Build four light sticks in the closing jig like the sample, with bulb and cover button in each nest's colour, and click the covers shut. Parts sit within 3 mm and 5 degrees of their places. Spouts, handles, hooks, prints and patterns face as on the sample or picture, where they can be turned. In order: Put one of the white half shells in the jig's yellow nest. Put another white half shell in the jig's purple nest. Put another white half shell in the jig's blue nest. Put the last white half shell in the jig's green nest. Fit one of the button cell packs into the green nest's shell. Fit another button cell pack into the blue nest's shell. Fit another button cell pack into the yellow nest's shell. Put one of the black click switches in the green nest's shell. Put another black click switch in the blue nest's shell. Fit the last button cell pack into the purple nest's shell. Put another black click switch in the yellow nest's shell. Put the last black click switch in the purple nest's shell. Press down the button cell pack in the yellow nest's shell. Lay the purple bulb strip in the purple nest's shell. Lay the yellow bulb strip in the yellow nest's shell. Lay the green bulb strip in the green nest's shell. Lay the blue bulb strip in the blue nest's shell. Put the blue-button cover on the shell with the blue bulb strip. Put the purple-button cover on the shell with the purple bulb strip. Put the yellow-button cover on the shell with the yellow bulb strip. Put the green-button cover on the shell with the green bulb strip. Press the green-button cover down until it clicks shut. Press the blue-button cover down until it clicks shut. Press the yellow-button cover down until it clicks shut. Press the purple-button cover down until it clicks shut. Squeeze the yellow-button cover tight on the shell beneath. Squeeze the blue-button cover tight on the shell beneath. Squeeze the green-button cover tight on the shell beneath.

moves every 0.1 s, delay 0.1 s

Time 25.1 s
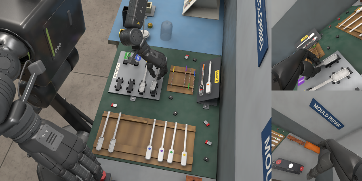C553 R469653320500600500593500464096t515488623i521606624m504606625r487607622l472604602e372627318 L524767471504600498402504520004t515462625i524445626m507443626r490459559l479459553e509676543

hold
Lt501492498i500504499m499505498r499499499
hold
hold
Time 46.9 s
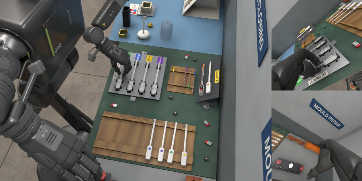C553 R469653320500600500593500464096t515488623i521606624m504606625r487607622l472604602e372627318 L486770479505600498402505520006t514464625i524443626m506443626r490458558l479459553e498690545

Lt500502500i500497500m500497500
Lt500505500i500495500m500496500r500501501l500500501
Lt501503499i500497499m500497499r500500502l500500502
Lm500499499r500500502l500500503
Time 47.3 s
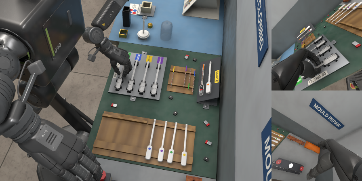C553 R469653320500600500593500464096t515488623i521606624m504606625r487607622l472604602e372627318 L486770479505600498402505520010t514466625i524441626m506440626r490458558l479459553e498691545

Lr500503504l500502504
L501499500r500503504
L501497500l501501503
L501493500r500500502
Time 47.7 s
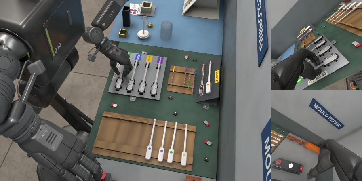C553 R469653320500600500593500464096t515488623i521606624m504606625r487607622l472604602e372628318 L486770479505600498402505520015t515468624i524438625m506438625r490461563l478461557e498691545

L501488500
L501485500r500499501l500500501
L501483500r500499501
L501486500r500499501
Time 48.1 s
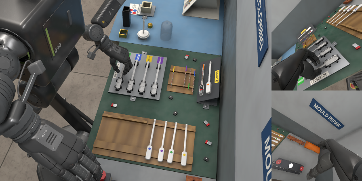C553 R469653320500600500593500464096t515488623i521606624m504606625r487607622l472604602e372627318 L486766479505600498402505520015t515468624i524438625m506438625r490461565l479461559e498689546

L501490500r500500501
L501495500
hold
hold
